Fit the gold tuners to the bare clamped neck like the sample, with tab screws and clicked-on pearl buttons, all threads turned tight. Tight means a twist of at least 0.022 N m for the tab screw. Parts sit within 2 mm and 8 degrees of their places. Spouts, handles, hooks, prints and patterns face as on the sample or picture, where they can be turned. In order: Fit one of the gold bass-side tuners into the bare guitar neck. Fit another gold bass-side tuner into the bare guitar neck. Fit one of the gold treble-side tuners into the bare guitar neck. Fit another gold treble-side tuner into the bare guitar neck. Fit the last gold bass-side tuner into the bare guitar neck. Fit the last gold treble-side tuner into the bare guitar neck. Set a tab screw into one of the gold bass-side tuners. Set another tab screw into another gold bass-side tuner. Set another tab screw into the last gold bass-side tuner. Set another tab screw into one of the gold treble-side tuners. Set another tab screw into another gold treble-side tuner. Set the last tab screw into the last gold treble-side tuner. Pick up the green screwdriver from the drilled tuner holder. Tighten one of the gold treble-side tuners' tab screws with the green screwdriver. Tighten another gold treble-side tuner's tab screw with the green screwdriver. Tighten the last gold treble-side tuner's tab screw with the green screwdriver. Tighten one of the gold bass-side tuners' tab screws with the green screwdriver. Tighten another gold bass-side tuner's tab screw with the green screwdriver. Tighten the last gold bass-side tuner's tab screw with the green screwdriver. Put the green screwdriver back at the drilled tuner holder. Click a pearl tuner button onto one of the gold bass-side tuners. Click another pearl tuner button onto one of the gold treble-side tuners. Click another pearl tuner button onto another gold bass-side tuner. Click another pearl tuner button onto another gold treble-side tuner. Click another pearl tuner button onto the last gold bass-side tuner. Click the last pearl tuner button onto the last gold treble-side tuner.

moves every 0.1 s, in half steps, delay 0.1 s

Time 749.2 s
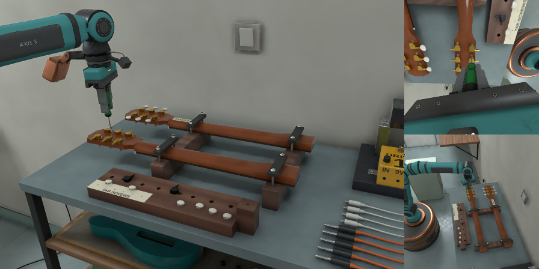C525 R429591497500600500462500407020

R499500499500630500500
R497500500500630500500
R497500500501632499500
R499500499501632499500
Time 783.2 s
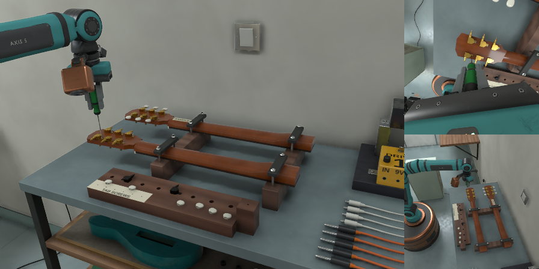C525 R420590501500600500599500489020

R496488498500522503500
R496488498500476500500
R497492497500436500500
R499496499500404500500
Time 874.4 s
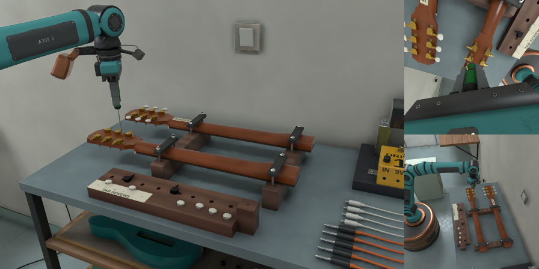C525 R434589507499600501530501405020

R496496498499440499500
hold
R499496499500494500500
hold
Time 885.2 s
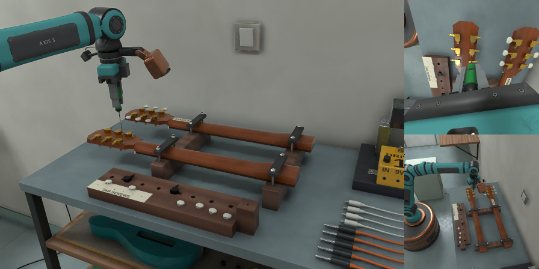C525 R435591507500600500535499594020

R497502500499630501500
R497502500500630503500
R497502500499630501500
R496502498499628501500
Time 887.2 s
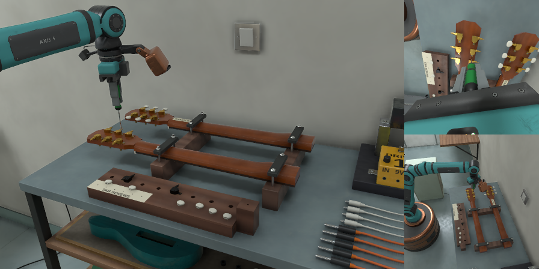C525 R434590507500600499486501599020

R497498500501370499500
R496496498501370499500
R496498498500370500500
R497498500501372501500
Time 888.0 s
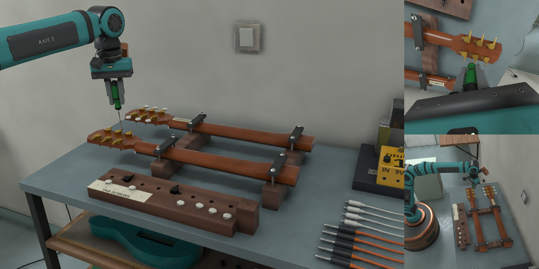C525 R434590507501600500403501476020

R497498497500370500500
R497498497500372500500
R497498500499372501500
R497496500499372501500
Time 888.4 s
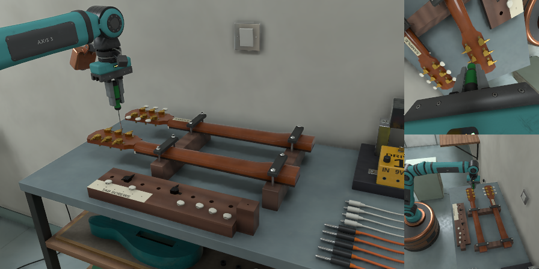C525 R434590507500600501452501412020

R497498500500370500500
R497496497500372500500
R497496497499386499500
R499498499499406499500
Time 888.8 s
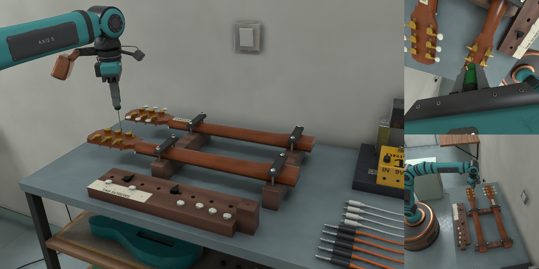C525 R434590507499600501530501405020

R497498500499440499500
hold
hold
R497496497500500500500
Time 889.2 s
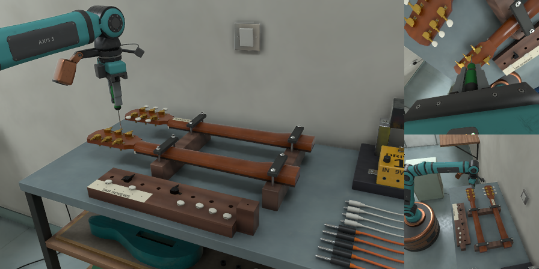C525 R434590507500600500554500416020

hold
hold
R499498499
R500500497
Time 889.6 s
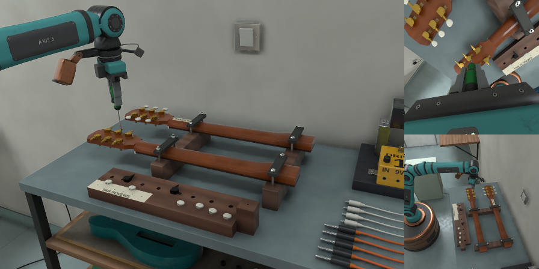C525 R434590507500600500554500416020

R502506496
R500508497
hold
hold
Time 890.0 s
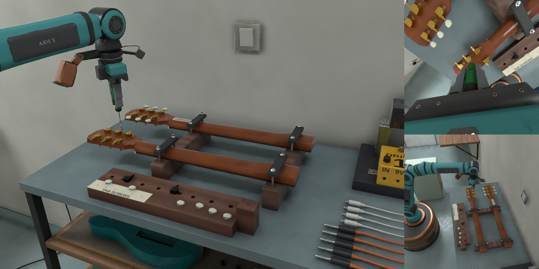C525 R435591507500600500554500416020

R497500500500530500500
R497502500500566500500
R497502500500600500500
R497502500501616501500
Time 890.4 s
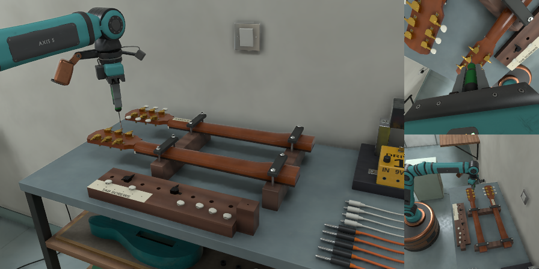C525 R434591507500600500523500403020

R497502500501626501500
R497502500501630501500
R497502500500630500500
R497502500500630500500
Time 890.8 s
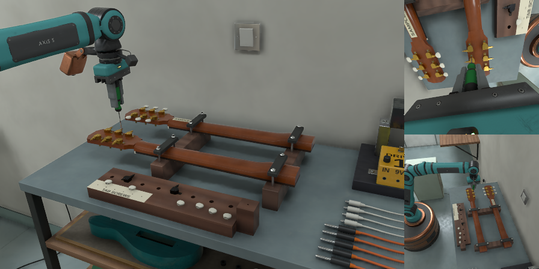C525 R434591507500600500445500417020

R499502499500630500500
R499502499500630500500
R499502499500630500500
R499502499500630500500
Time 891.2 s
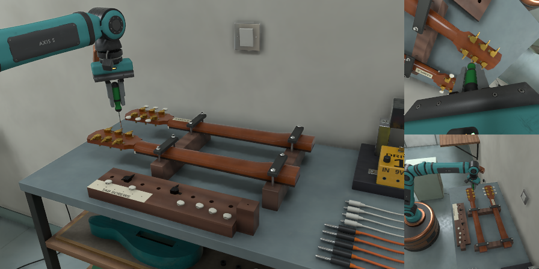C525 R435591507500600500401500484020

R499502499499630499500
R499502499499632499500
R499502499499632499500
R497502497499630499500
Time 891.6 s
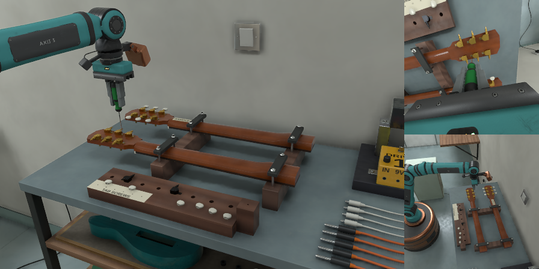C525 R435591507500600500422500563020

R497502497499630499500
R497502497499630499500
R497502500499630501500
R497502500499630501500
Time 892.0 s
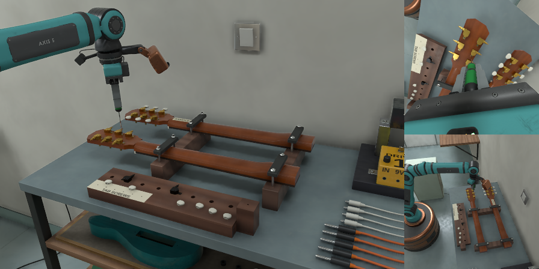C525 R435591507500600500494500600020

R497502500499630501500
R496502498499630501500
R496502498499630501500
R496502498499630501500
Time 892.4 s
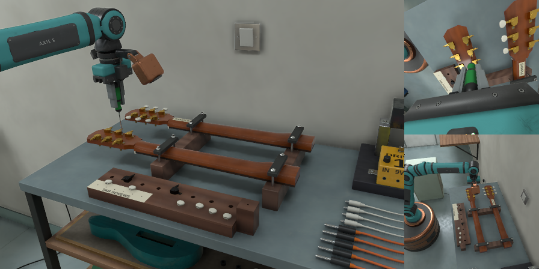C525 R435591507500600500570500572020

R496502498499632501500
R496502498499628501500
R497502500500616503500
R497500500500596503500
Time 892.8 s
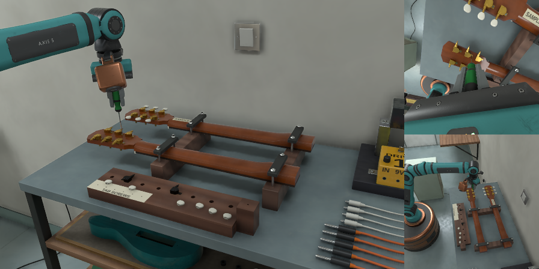C525 R434591507501600500600499500020

R497494500500562503500
R497488500499524501500
R497488500500476500500
R497490497500436500500
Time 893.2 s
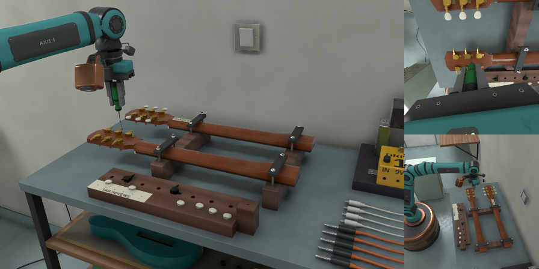C525 R435590507500600500598500479020

R497496497500404500500
R499496499500386500500
R497498500500376500500
R497498500501372499500
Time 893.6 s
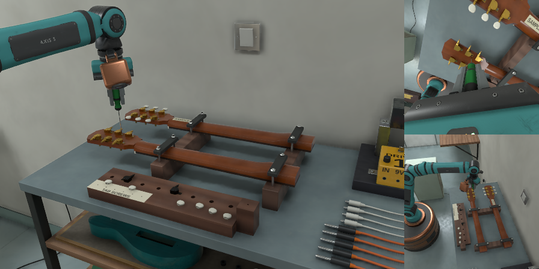C525 R435590507499600499589501545020

R497496500501370499500
R497496500501370499500
R497496500500372500500
R497498500500372500500
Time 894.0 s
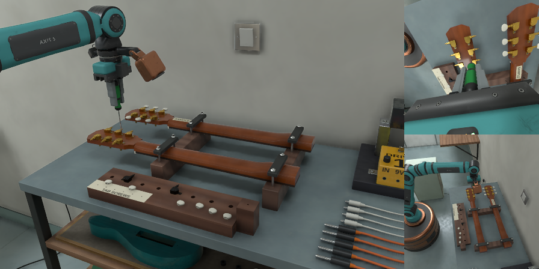C525 R435590507500600499527501596020

R499498499501372499500
R499496499503370500500
R496496498503370500500
R496496498500370500500
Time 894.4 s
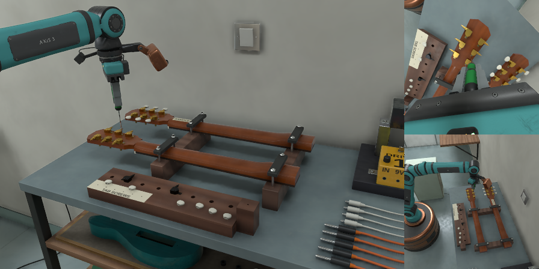C525 R435590507500600500447500585020

R496498498500372500500
R497498500500372500500
R497498500500372500500
R497496500500370500500
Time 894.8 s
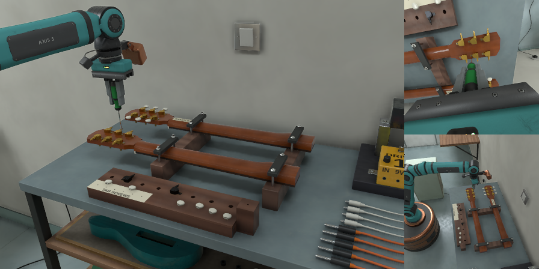C525 R434590507501600500402501518020

R496496498500370500500
R496496498501370501500
R497498500499372501500
R499498499499372501500
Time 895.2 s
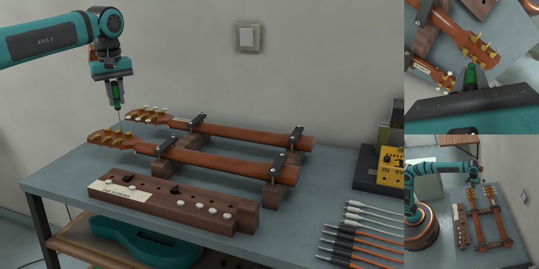C525 R434590507501600501421501439020

R497498500500372500500
R497496497500370500500
R497496497500370500500
R499498499499374499500
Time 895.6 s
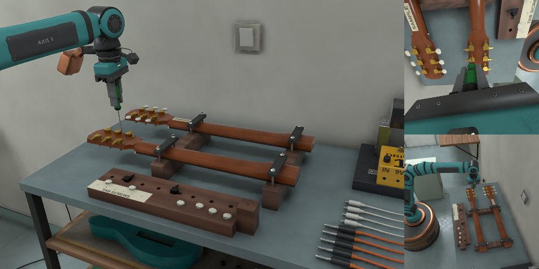C525 R434590507500600501492501400020

R497498500499386499500
R497496500499404499500
R496496498499440501500
hold
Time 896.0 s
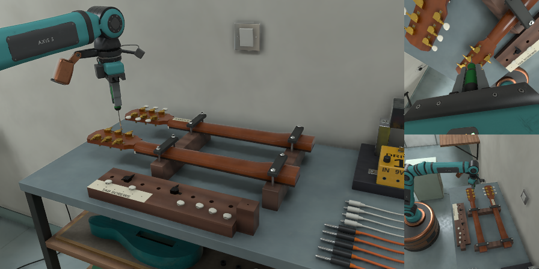C525 R434590507500600501552501414020

R499498499500494500500
hold
hold
R499498496
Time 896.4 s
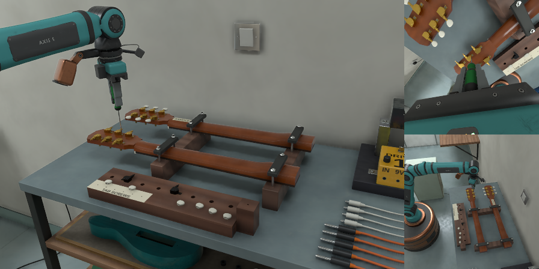C525 R434590507500600500554501416020

R500500494
R502504496
R500506497
R499506499
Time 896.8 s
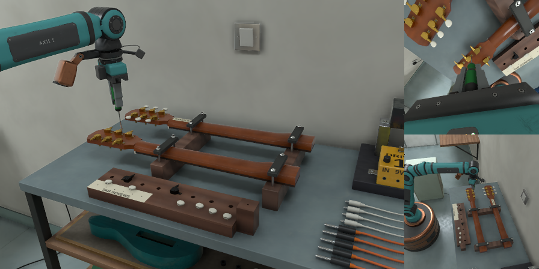C525 R435591507499600500554501416020

hold
hold
hold
R497500500499532501500
